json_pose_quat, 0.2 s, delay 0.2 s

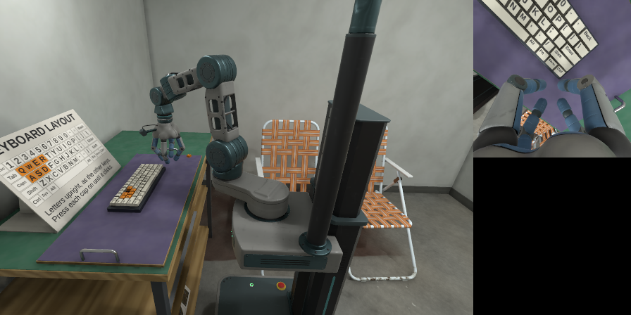R 462 -252 75, 0 0 -100, 1 -100 0, 36, tips 0 -28 158, 27 0 157, 0 27 157, -27 0 157. Base. Camera 161 675 529, 1 -90 -43, -100 -2 2
{"arm": {"position": [0.462, -0.252, 0.075], "rotation": [0.002, -1.000, -0.005, 0.001], "gripper": 0.036, "thumb": [0.000, -0.028, 0.158], "index": [0.027, 0.000, 0.157], "middle": [0.000, 0.027, 0.157], "ring": [-0.027, 0.000, 0.157]}, "base": [0.000, 0.000, 0.000]}

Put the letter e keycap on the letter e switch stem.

{"arm": {"position": [0.427, -0.349, 0.063], "rotation": [-0.001, -1.000, -0.004, 0.001]}}
